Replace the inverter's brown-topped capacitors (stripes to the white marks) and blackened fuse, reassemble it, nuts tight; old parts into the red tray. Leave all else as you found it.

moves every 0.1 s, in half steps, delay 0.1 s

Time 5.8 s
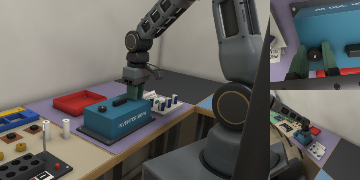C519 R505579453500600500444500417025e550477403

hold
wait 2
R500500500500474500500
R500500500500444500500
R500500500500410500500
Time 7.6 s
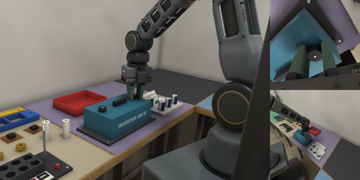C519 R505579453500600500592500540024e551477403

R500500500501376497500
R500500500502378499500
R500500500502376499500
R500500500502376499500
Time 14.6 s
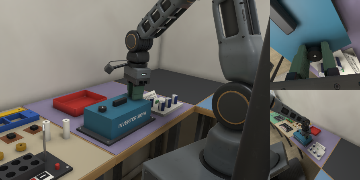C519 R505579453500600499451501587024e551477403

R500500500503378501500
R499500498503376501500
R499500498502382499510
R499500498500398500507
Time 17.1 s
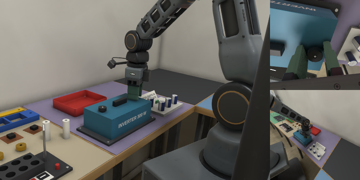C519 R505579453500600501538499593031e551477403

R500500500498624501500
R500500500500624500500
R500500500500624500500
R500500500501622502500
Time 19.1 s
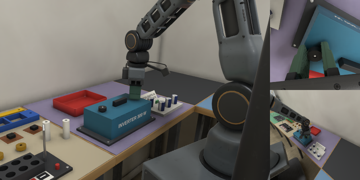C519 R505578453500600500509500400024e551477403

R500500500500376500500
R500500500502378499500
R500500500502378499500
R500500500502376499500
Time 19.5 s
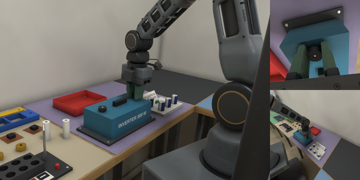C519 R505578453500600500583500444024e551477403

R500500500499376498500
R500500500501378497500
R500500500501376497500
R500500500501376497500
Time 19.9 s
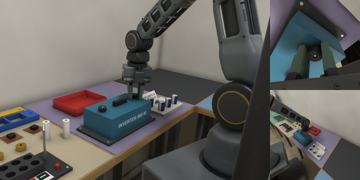C519 R505578453499600500595501530024e551476403

R500500500501378497500
R500500500501378497500
R500500500502378499500
R500500500502378499500
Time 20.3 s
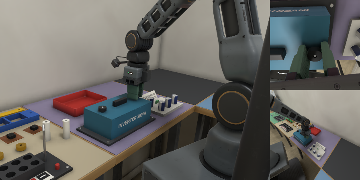C519 R505578453500600500537501593024e551477403

R500500500502378499500
R500500500502378499500
R500500500502376499500
R500500500502376499500
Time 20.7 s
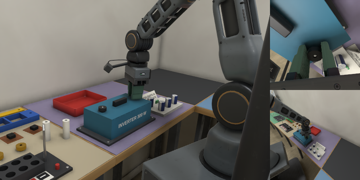C519 R505578453500600499451500587024e551477403

R500500500502378499500
R500500500502376499500
R500500500502376499500
R500500500500380500510
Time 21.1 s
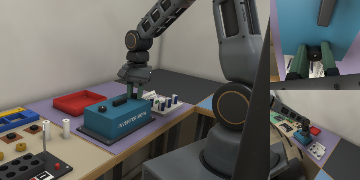C519 R505578453500600500401500517024e551477403

R500500500500400500507
R500500500502424499500
R500500500502458499500
R500500500500484500500
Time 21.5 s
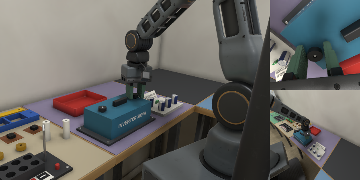C519 R505578453500600500412500453031e551477403

hold
hold
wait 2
R500500500500526500500
R500500500500558500500
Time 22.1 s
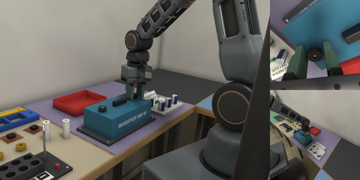C519 R505578453500600500413500451031e551477403

R500500500500590500500
R500500500500610500500
R500500500501620502500
R500500500501624502500
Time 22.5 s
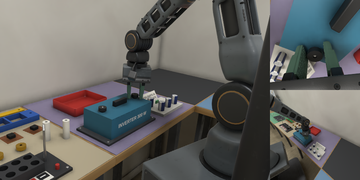C519 R505578453500600500400500496031e551477403

R500498500500624500500
R500500500498622501500
R500500500500622500500
R500500500500622500500
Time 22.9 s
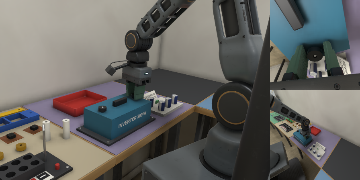C519 R505578453500600500443500582031e551477403

R500500500500622500500
R500500500501624502500
R500500500501622502500
R500500500501624502500
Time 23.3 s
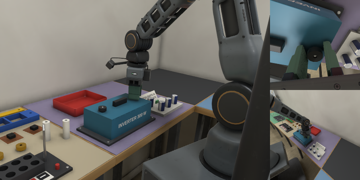C519 R505578453500600500527500596031e551477403

R500500500498624501500
R500500500498622501500
R500500500500624500500
R500500500500622500500
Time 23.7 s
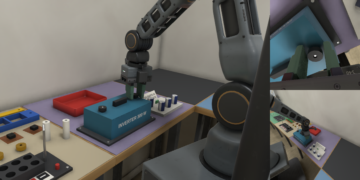C519 R505578453500600500592500539031e551477403

R500500500501622502500
R500500500501622502500
R500498500500624500500
R500498500500622500500
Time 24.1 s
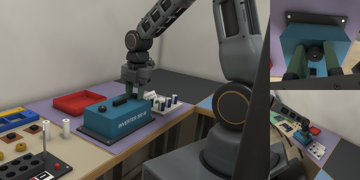C519 R505578453500600500593500463031e551476403

R500500500501622502500
R500500500501622502500
R500500500498622501500
R500500500498618501483
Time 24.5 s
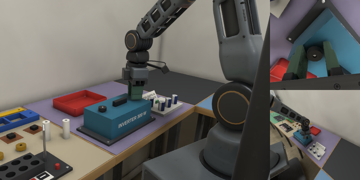C519 R505578453500600500519500402031e551476403

R500500500500602500500
R500500500502572499500
R500500500500514500500
R500500500500460500500
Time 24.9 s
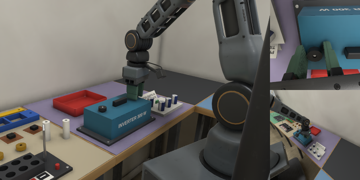C519 R505578453500600500450500413031e551477403

R500500500500416500500
R500500500500390500500
R500500500500380500500
R500500500500378500500
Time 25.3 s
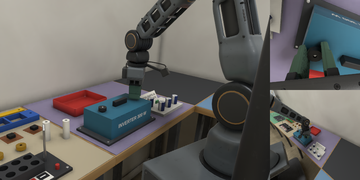C519 R505578453500600500488500401024e551477403

R500500500500378500500
R500500500500378500500
R500500500500376500500
R500500500501376497500
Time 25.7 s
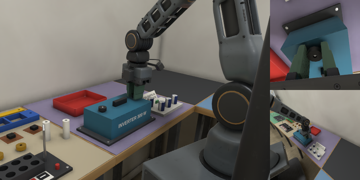C519 R505578453500600500576500436024e551476403

R500500500501378497500
R500500500500378500500
R500500500499378498500
R500500500501376497500
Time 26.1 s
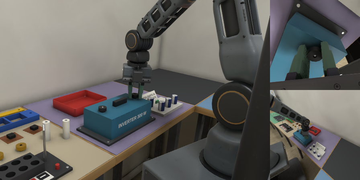C519 R505578453500600500600500508024e551476403

R500500500502376499500
R500500500502378499500
R500500500502378499500
R500500500502378499500
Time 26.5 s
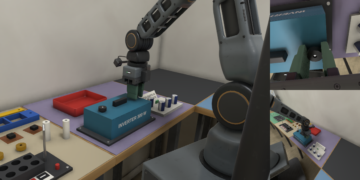C519 R505578453500600500547501588024e551476403

R500500500502376499500
R500500500502378499500
R500500500502376499500
R500500500502376499500
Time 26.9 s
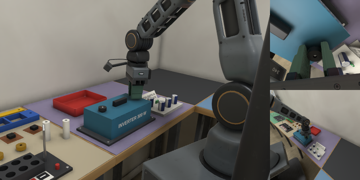C519 R505578453500600499472500596024e551476403

R500500500502376499500
R500500500500376500500
R500500500500376500500
R500500500502380499510
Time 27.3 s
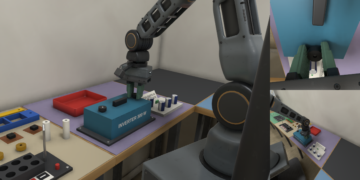C519 R505578453500600500404500528024e551476403

R500500500500400500508
R500500500500426500500
R500500500500458500500
R500500500502484499500
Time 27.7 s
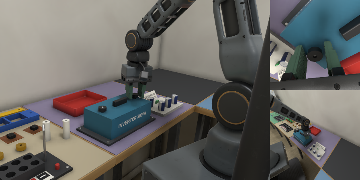C519 R505578453500600500410499457032e551476403

hold
hold
hold
hold
R500500500500526500500
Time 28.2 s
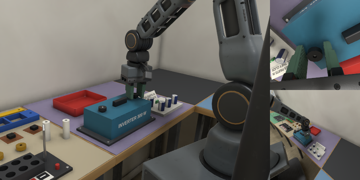C519 R505578453500600500413500451032e551476403

R500500500498554501500
R500500500498580501500
R500500500500600500500
R500500500500612500500
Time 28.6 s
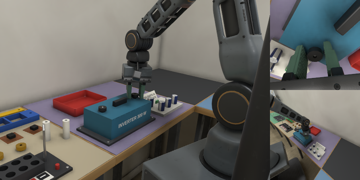C519 R505578453500600500400500492032e551476403

R500500500500612500500
R500500500500610500500
R500500500500612500500
R500498500501612502500
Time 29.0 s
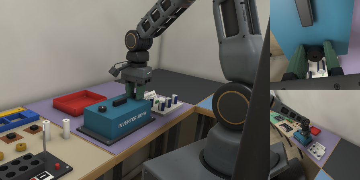C519 R505578453500600500425500567032e551477403

R500498500501612502500
R500500500500614500500
R500502500500612500500
R500500500500610500500
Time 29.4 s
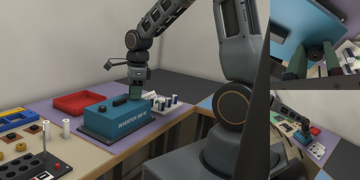C519 R505578453500600500498500600032e551476403

R500498500501612502500
R500500500501612502500
R500500500498612501500
R500500500498612501500
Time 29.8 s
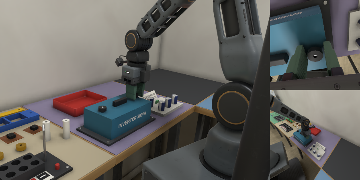C519 R505578453500600501563500578032e551476403

R501500502500608500482
R500500500500590500500
R500500500501566502500
R500500500501516502500
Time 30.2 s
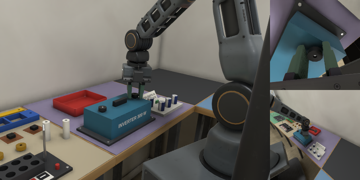C519 R505578453500600500599500513028e551477403

R500500500500464500500
R500500500500422500500
R500500500500398500500
R500498500499388498500
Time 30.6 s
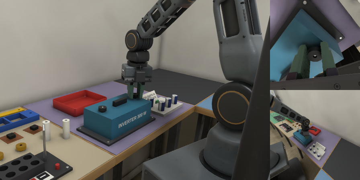C519 R505578453500600500593500538023e551476403

R500498500499388498500
R500498500500388500500
R500498500502388499500
R500498500501388497500
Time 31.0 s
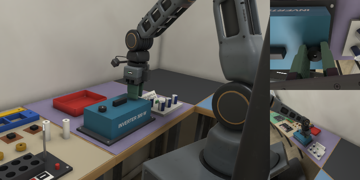C519 R505578453499600500536500593023e551476403

R500498500501388497500
R500498500502388499500
R500496500502388499500
R500496500502388499500
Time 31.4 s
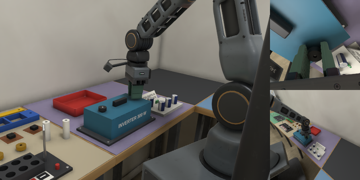C519 R505578453500600500457500590023e551476403

R500496500502388499500
R500496500502386499500
R500496500502388499500
R500496500502388499500
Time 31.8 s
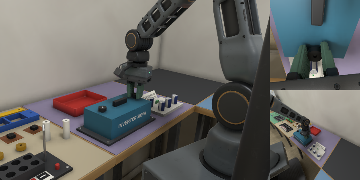C519 R505578453500600500405500531023e551476403

R500496500502390499500
R500498500499406498500
R500500500499432498500
R500500500500462500500
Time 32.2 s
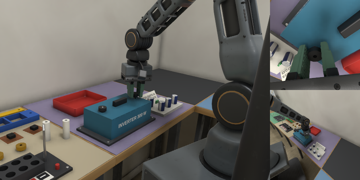C519 R505577453500600500408500460023e551476402

hold
hold
hold
R497484499500506500500
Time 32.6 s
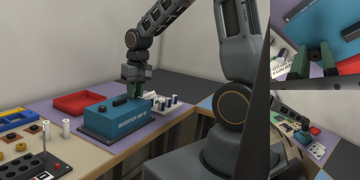C519 R505577453500600500413500451023e551476402

R489468497500518500500
R468460494500550500500
R450462491500580500500
R438474492500598500500
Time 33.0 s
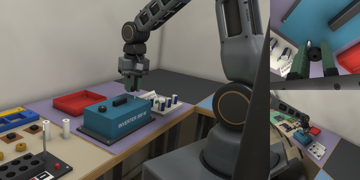C519 R501571452500600500403500474023e552476401

R433488490499604503500
R430500490499606503500
R432504489501606502500
R434506489500606500500
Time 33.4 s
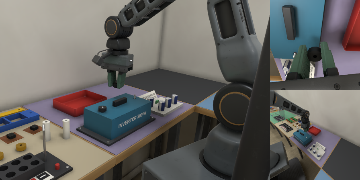C519 R487569450500600500412500547023e546478402

R433508490498608501500
R431512491499608503500
R432512489501608502500
R433512487501606502500
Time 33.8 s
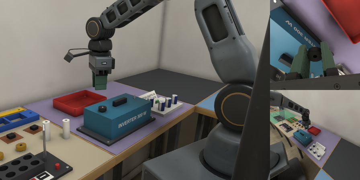C519 R472571447500600500470500595023e537482405

R433514490501606502500
R433516490499606503500
R434518489499608503500
R435522491499608503500
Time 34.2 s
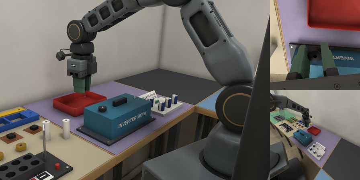C519 R458574445500600500544500590023e527488407

R435526491500608500500
R440532490500608500500
R443538491501606502500
R451546493499606503500
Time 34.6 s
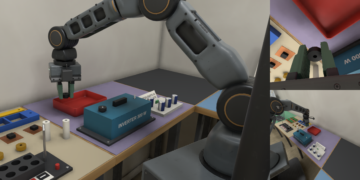C519 R445580443501600500595499533023e517497409

R456552494499600503500
R469558496501578502500
R482562497501552502500
R493550500501526502500
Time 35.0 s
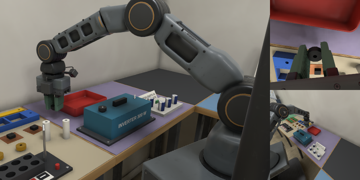C519 R437592442500600500595500470023e509507410

R498532501500508500511
R500514500
hold
hold
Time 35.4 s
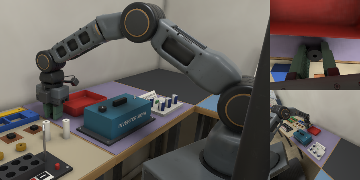C519 R436598442500600500593500463029e506511411

hold
hold
R502482499500504500500
R508460497500512500500
R523430488500536500503
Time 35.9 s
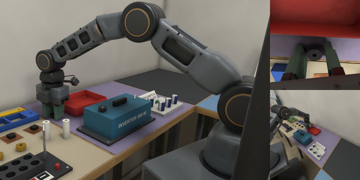C519 R436597442500600500593500463034e507510410

R543414478498560501500
R568412465499574503500
R588426457500580500500
R602446448500584500500
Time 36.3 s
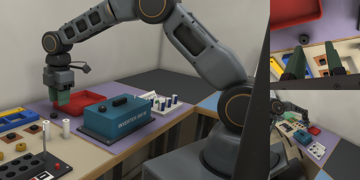C519 R445581437499600500573500431037e516496406

R608462447499584498500
R610476446499582498500
R604492447499576498500
R586516456500564500500
